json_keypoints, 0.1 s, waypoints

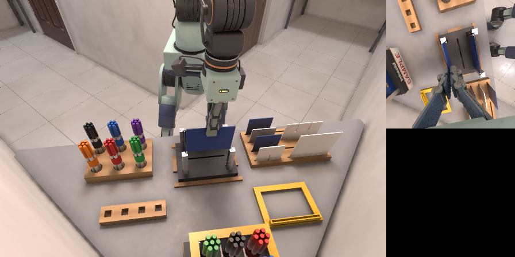R 496 113 211, 1 -4 -100, -97 -25 0, 2. Base. Camera 887 119 625, -68 -9 -73, -13 99 0
{"arm": {"points": [494.7, 117.4, 330.8, 506.2, 115.5, 210.9, 485.3, 110.0, 210.9]}, "base": [0.0, 0.0, 0.000]}

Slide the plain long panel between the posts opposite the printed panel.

{"arm": {"points": [495.3, 119.5, 325.2, 505.9, 117.6, 205.2, 486.5, 112.6, 205.3]}, "base": [-0.5, 0.2, 0.000]}
